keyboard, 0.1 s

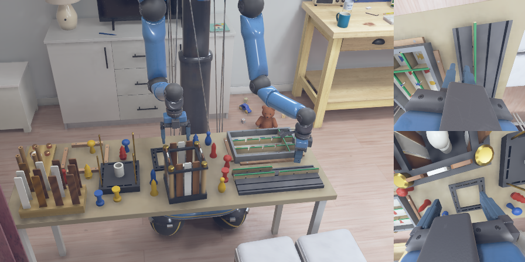R -75 1065 1389, 3 99 -10, -99 2 -14, 94. L 462 1155 1380, 0 100 0, -17 0 -99, 21. Base. Camera 1226, 1 59 81, 100 -1 0

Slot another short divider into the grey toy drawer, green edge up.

L> d1 f2 s9 q4
